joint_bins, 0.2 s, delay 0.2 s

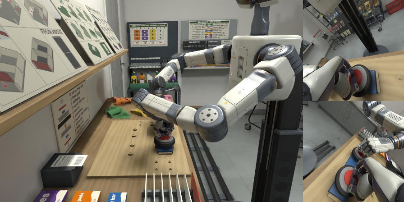R joints 77 43 -99 102 102 -45 -44, 471 -83 69, 0 -1 -100, -2 100 -1, 1, tips 17 35 106, 20 58 108, 7 44 64, -10 41 57, -22 41 52. L joints 55 20 -61 78 92 -103 -98, 473 64 70, 0 0 -100, 88 48 0, 2, tips 18 -34 106, 18 -58 108, 7 -44 64, -10 -41 57, -21 -40 52. Torso joints 759. Base. Camera 550 966 522, -2 -96 -29, -100 3 -2

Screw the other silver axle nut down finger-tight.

101 133 157 145 54 106 222 0 129 128 128 128 128 128 128 129 128 128 129 128 128 129 127 148 120 94 121 139 125 86 0 128 128 128 128 128 128 128 128 128 128 128 128 128 128 128 129 128 128 128
